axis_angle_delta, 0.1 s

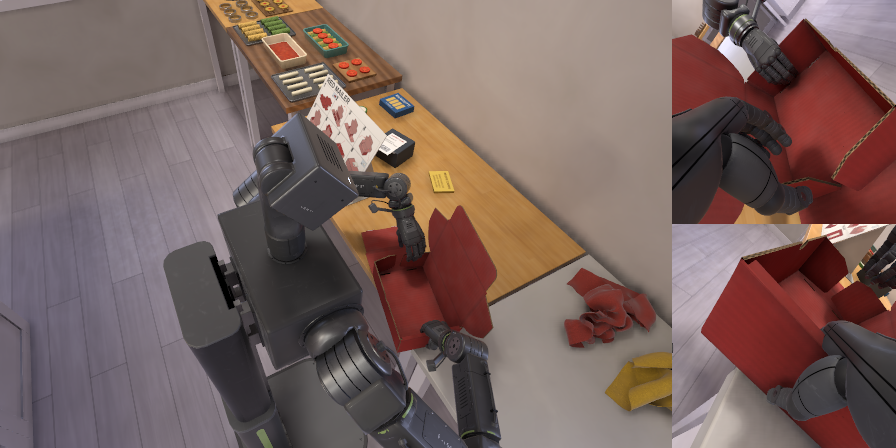R 370 -118 840, 0 3 -100, 15 99 3, 3, tips 13 33 104, 15 50 104, 3 49 104, -11 47 102, -23 48 91. L 444 120 927, 8 -4 -100, 11 99 -3, 41, tips 13 -12 104, 18 -66 105, 4 -66 105, -10 -68 103, -23 -69 92. Base. Camera -66 -405 1884, 30 57 -77, 89 -46 1

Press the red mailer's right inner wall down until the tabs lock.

right position: 0.0 0.1 -0.3; rotation: 0.81 -0.57 -0.11 0.4; gripper: 0.0; thumb: 0.5 3.5 -2.3; index: 0.1 -1.5 -0.7; middle: 0.1 -0.9 -0.4; ring: 0.1 -0.4 -0.2; little: 0.0 0.1 0.0
left position: 0.7 0.6 -0.4; rotation: 0.62 -0.23 -0.75 2.8; gripper: 4.2; thumb: 0.0 0.0 0.0; index: 0.0 0.0 0.0; middle: 0.0 0.1 0.0; little: 0.0 -0.1 0.0
base: 0.0 0.0 0.0
